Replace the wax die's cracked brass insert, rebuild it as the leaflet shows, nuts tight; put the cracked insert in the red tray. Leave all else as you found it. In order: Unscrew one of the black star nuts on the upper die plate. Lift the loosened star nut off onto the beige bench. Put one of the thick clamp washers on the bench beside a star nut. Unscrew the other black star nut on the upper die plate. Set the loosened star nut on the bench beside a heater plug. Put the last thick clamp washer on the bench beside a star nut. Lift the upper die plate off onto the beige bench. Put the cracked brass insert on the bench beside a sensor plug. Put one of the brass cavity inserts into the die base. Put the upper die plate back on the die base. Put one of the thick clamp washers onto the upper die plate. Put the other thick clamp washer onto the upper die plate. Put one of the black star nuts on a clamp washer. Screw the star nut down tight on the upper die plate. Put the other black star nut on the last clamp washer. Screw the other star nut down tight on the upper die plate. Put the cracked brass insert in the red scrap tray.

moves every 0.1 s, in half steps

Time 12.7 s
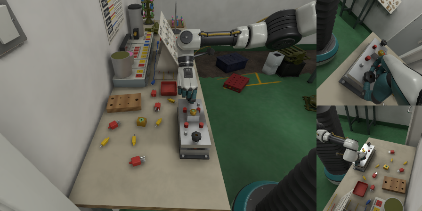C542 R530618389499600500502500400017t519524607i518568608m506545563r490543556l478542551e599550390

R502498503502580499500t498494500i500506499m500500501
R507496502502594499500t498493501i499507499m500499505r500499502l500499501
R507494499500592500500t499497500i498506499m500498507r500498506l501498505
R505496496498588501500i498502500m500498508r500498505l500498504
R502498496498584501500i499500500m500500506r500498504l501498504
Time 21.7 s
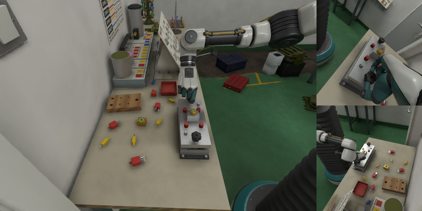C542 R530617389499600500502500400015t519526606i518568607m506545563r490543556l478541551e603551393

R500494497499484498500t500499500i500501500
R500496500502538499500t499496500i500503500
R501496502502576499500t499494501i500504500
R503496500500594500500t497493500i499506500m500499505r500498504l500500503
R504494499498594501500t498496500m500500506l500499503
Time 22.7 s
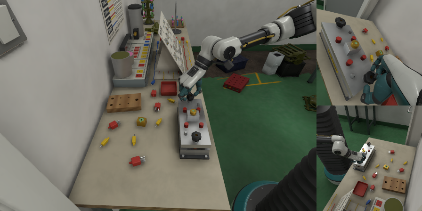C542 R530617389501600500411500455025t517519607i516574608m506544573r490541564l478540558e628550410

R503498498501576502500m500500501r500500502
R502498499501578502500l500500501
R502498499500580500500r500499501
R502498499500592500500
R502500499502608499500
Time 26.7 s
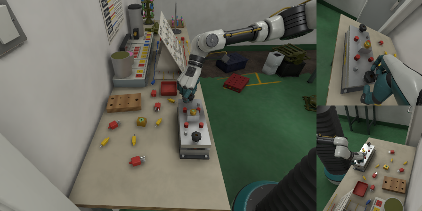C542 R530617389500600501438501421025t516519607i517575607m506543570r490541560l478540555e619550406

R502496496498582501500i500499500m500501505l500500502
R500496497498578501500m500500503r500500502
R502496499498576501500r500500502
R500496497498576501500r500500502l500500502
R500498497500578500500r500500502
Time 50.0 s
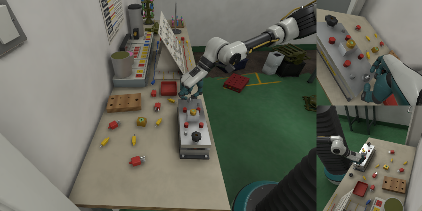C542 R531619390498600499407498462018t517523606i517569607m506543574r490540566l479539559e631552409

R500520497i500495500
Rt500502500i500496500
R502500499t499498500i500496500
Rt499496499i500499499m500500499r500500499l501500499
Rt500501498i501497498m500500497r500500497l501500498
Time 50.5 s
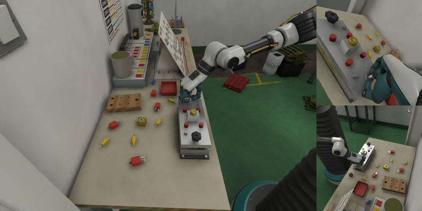C542 R531622389498600499407497462010t517528606i518564607m506544574r490540566l479539560e631554407

Rt501504498i501495497l501500497
Rm500500497r500500497
R502498499t501505499i501494499m500500497r500500497l500500497
Rt500505499i501494499m500500497r500500497
Ri501493498m500500497r500500497l500500498
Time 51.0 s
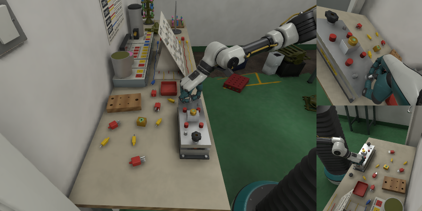C542 R531622390498600499407497462008t518530606i518563607m506544569r490540562l479540555e631554407

R500496497t500505498m500500497r500500497l500501498
R500494497m500500497l500501498
R500486497m500500497r500501497l500501498
R500472497
R502458499m500501497l500501498
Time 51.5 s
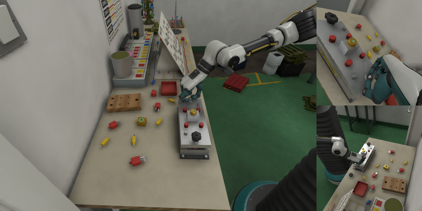C542 R531620389498600499407498463007t518531606i518563607m506544565r490541558l479541553e631553408

R502448499r499501499
R503446508500504500500
R505446519500510500500
R511458540500520500500r500501499
R516472559500530500500
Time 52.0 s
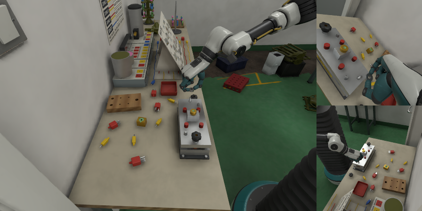C542 R531608394497600499405497469008t518531606i518563607m506545563r490542557l478542551e631538419

R520488574500538500500
R524508588500546500500
R525528597500554500500
R525552597500558500500
R521570585500558500500
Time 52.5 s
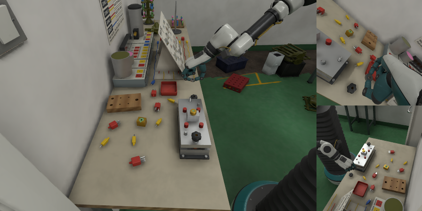C542 R537612415497600500400497507008t518531606i518563607m506545563r490542556l478542551e634528424

R519586559500552500500
R514592537500544500500
R507582515501528502500
R501570502501516502500
R499554496
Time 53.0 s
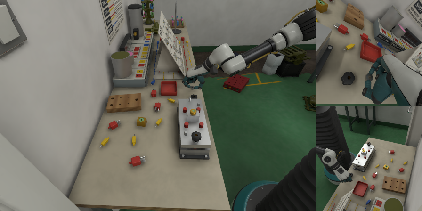C542 R540632425497600501407497538008t518531606i518563607m506545563r490542556l478542551e638554409

R501540494500504500500
R500522497
R500512497t500503498i501495498
Rt500501499i500498499
Rt500499500i500501500
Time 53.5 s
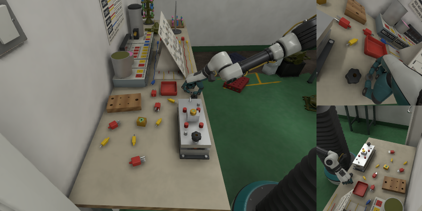C542 R539639425497600501408497539008t518531606i518563608m506545563r490542556l478542551e637559403

Rt500496501i500503500
R500498497t499494501i499506500m500500501r500500501
Rt499492502i499507500m500499505r500498503l501498503
Rt499495500i499505500m500500506r500498506l501498506
Rm500500506r500499504l500499504
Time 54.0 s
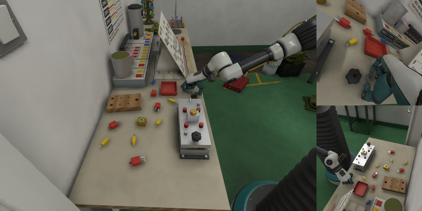C542 R539639425497600501408497539019t517523607i517570608m506544567r490541559l479540554e637559403

Rt500499499m500500506r500500503l500499502
Rt500500499m500499505r500500502l500500502
Rl500500503
Rm500500502r500500502
Rr500500502
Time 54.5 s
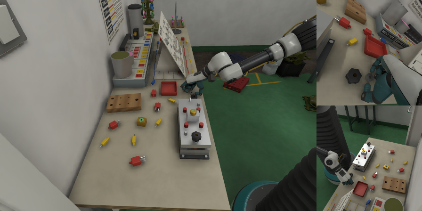C542 R539639425497600501408497539019t517523606i517571608m506544574r490540564l478540559e637559403

Rr500500502l501500501
Rr500500502
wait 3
R499484496t499495501i499505500
R499468496502504499500
R498438491502512499500
R499412486500520500500t500498500i500502500
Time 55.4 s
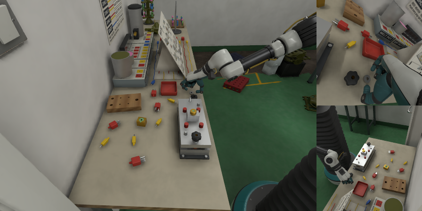C542 R539634424497600501409497542026t516518607i516575608m506544574r490540566l479540559e638556407

R499390473500528500500
R498382461499534498500
R494382444499538498500
R493390429499538498500
R490402413499538498500
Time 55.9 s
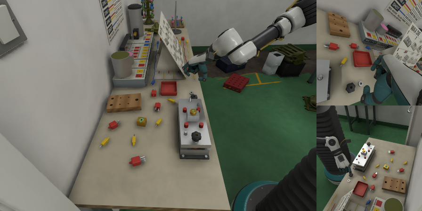C542 R538608414497600501424497565028t516517607i516576608m506544574r490540566l479540559e636542417

R489414402499538498500
R487428390499540498500
R486440381499540498500
R484456373498540497500
R483470368499538496500
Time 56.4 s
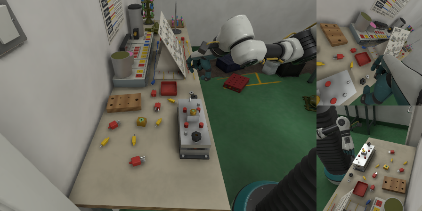C542 R535591389498600501450498586028t516517607i516576608m506544574r490540566l479540559e624568387

R485484364500538497500
R485494364500536497500
R486510366499538498500
R487524373499538498500
R487544380500538500500
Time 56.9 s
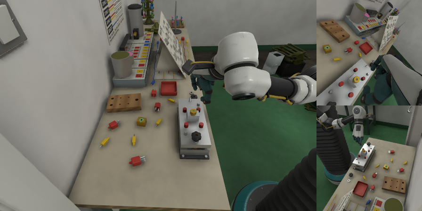C542 R531592358500600501480499598028t516517607i516576608m506544574r490540566l479540559e610573342

R490558393500536500500
R492578412498534501500
R495588435498532501500
R496586460498526501500
R500572477498518501500t501506500i501494500
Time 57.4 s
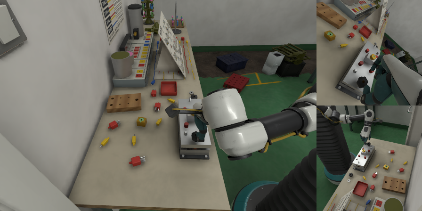C542 R528610338500600501507499600028t516517607i516576608m506544574r490540566l479540559e606567326

R503548490i501490500
R503526498i501495500
Ri500495500
R502502499i500501500
hold
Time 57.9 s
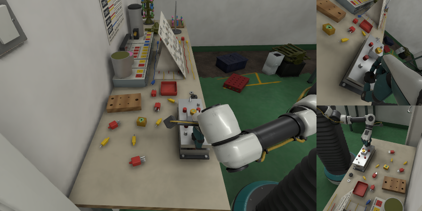C542 R528618337500600500511500599018t517523607i517569608m506544574r490540566l479540559e605567326

Rt500501499i501496499
Rt500507497i501490496m500500497r500500498l500500498
Rt501513495i503485493r500500497
Rt501513495i503485493m500500497l500500497
R503496498500474500500t501514495i503484493m500500497r500500497
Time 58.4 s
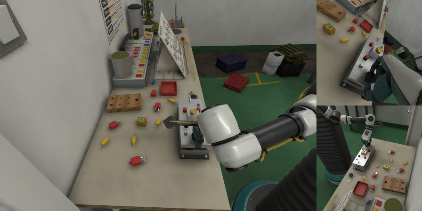C542 R528618337500600500511500599015t517525606i518567607m506544571r490540563l479540557e605567326

R502496499500426500500t500510497i501489496m500500497r500500497l501501498
R502496499500386500500t500507498i501491497m500500497l501501498
R503496500500370500500t500508497i501489496m500500497r500500497l501501498
R503496500500368500500t501510496i502487495m500500497l500500498
R501496502501368502500t501512496i503485494m500500497r500501497l500500498
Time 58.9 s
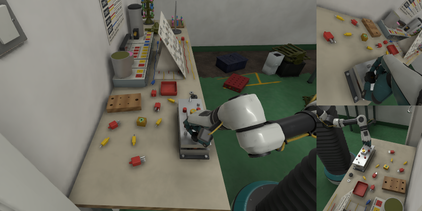C542 R528618337501600499433501574015t518526606i517567607m506544567r490540559l479541554e623577333

R500496500501372502500t500513495i503484493m500500497l500500498
R500496500500374503500i503485493r500501498
R499496498498378501500t500512495i502486494m500501498r499501498l500501498
R499496498498380501500i502487494
R499496498500382500500t500511496r499501499
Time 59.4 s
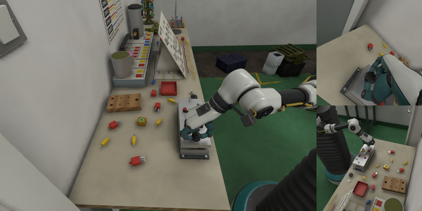C542 R528618338500600501402500481015t518526606i518567607m506545563r490542556l478541551e629580355

R499496498498382501500i502488495r500502499
R499496498499380498500
R500496497499378498500t499510496
R499496496499378498500
R499496496499378498500
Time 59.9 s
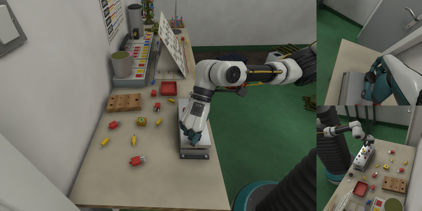C542 R528618337499600502463501407015t518526606i518567607m506545563r490543555l478542551e613571369

R499496496499378498500
R499496496498394497500t500506498i501493497
R500494497498440497500t500501500i500498500
R500496497499500498500t499498500i500501500
R502498499500560500500t498496500i500503500
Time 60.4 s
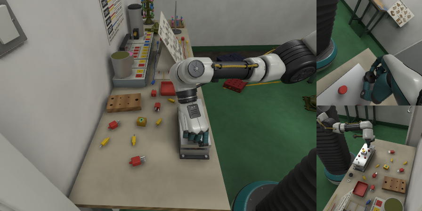C542 R527618337500600500525500403017t520525607i518568608m506545563r490543555l478542551e597563361

R503498500500600500500t497493501i499507500m500500502r500499501l500499501
R504496502500618500500t497494500i498507499m500499505r500499502
R504496502500622500500t499497500i499504500m500500506r500498506l500499504
R503496498498622501500t500500499m500500506r500499504l500499503
R503498498498622501500m500500506r500498507l501499506
